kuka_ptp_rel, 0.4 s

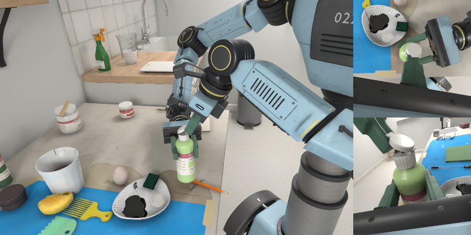R joints 44 61 -88 100 28 31 -155, 420 -157 123, 45 89 -9, 89 -45 0, 42. L joints 55 -3 -66 95 -137 90 23, 403 -155 194, 25 -38 -89, -84 -54 -1, 0. Torso joints 286. Camera 675 268 506, -43 -77 -48, -85 52 -7

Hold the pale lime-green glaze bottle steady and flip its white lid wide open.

R: GRIP(36.4)
L: PTP_REL {A1 3.34, A2 -5.11, A3 0.72, A4 -9.68, A5 0.96, A6 -2.41, A7 -2.77}
L: GRIP(0.4)
